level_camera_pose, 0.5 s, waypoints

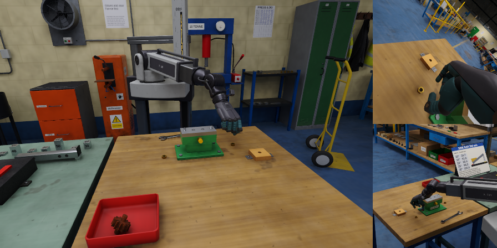R 175 340 762, -1 100 0, 44 1 -90, 14, tips 17 24 104, 17 70 105, 6 37 87, -9 31 78, -18 32 70. Base. Camera 394, -1 36 93, 100 2 0
R544585440499600500544501410014t500500500i500500500m500500500r500500500l500500500 B500500500

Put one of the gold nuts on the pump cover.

R546590442500600500547500412008t500503500i500499499m501500500r500500499l500500501
